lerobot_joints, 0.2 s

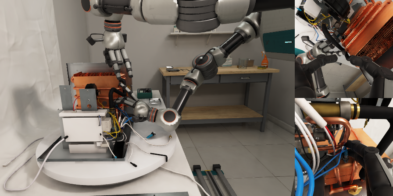R joints 54 -9 -124 35 -30 -79 135, 740 29 233, 97 -10 20, -19 10 98, 3, tips 0 -8 144, 23 6 146, 0 13 147, -23 90 139. L joints 82 13 -67 48 -103 85 -15, 733 60 394, 16 -25 -96, 66 -70 29, 23, tips 0 21 129, 23 -103 129, 0 -20 131, -23 -102 129. Torso joints 842. Base. Camera 475 794 475, 16 -95 -26, -99 -16 -3
{"right_j1.pos": 54.5, "right_j2.pos": -9.0, "right_j3.pos": -124.1, "right_j4.pos": 35.3, "right_j5.pos": -29.7, "right_j6.pos": -78.6, "right_j7.pos": 134.9, "right_grip.pos": 3, "right_thumb_x.pos": 0.0, "right_thumb_y.pos": -8.3, "right_thumb_z.pos": 144.4, "right_index_x.pos": 23.0, "right_index_y.pos": 5.9, "right_index_z.pos": 146.0, "right_middle_x.pos": 0.0, "right_middle_y.pos": 12.6, "right_middle_z.pos": 147.3, "right_ring_x.pos": -23.0, "right_ring_y.pos": 90.4, "right_ring_z.pos": 138.6, "left_j1.pos": 82.0, "left_j2.pos": 13.3, "left_j3.pos": -66.9, "left_j4.pos": 48.1, "left_j5.pos": -102.5, "left_j6.pos": 84.7, "left_j7.pos": -15.4, "left_grip.pos": 19, "left_thumb_x.pos": 0.0, "left_thumb_y.pos": 21.2, "left_thumb_z.pos": 129.0, "left_index_x.pos": 23.0, "left_index_y.pos": -102.6, "left_index_z.pos": 129.1, "left_middle_x.pos": 0.0, "left_middle_y.pos": -20.0, "left_middle_z.pos": 130.9, "left_ring_x.pos": -23.0, "left_ring_y.pos": -102.2, "left_ring_z.pos": 129.2, "t1.pos": 841.6, "forward.pos": 0.0, "left.pos": 0.0, "turn_left.pos": 0.0}

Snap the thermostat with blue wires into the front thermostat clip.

{"right_j1.pos": 54.5, "right_j2.pos": -9.2, "right_j3.pos": -124.3, "right_j4.pos": 34.7, "right_j5.pos": -29.8, "right_j6.pos": -78.0, "right_j7.pos": 135.2, "right_grip.pos": 0, "right_thumb_x.pos": 0.0, "right_thumb_y.pos": -5.8, "right_thumb_z.pos": 143.2, "right_index_x.pos": 23.0, "right_index_y.pos": 5.7, "right_index_z.pos": 146.0, "right_middle_x.pos": 0.0, "right_middle_y.pos": 7.0, "right_middle_z.pos": 145.3, "right_ring_x.pos": -23.0, "right_ring_y.pos": 90.1, "right_ring_z.pos": 138.8, "left_j1.pos": 82.0, "left_j2.pos": 13.3, "left_j3.pos": -66.9, "left_j4.pos": 48.2, "left_j5.pos": -102.6, "left_j6.pos": 84.7, "left_j7.pos": -15.3, "left_grip.pos": 19, "left_thumb_x.pos": 0.0, "left_thumb_y.pos": 20.6, "left_thumb_z.pos": 129.2, "left_index_x.pos": 23.0, "left_index_y.pos": -103.0, "left_index_z.pos": 129.4, "left_middle_x.pos": 0.0, "left_middle_y.pos": -19.2, "left_middle_z.pos": 130.6, "left_ring_x.pos": -23.0, "left_ring_y.pos": -103.0, "left_ring_z.pos": 129.4, "t1.pos": 841.6, "forward.pos": 0.0, "left.pos": 0.1, "turn_left.pos": 0.0}
